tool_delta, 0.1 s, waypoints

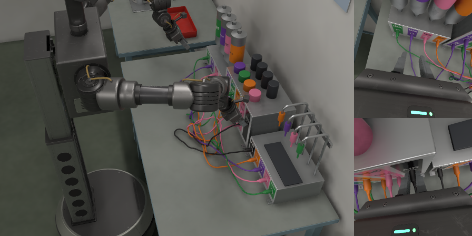R 279 1287 1272, 56 82 13, 24 -1 -97, 15. L 39 1201 1733, 56 82 13, 23 0 -97, 34. Base. Camera 1420, 0 70 71, 100 1 0

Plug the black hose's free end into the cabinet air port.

R499500499500500500515 L500500500499501501500 B500500500
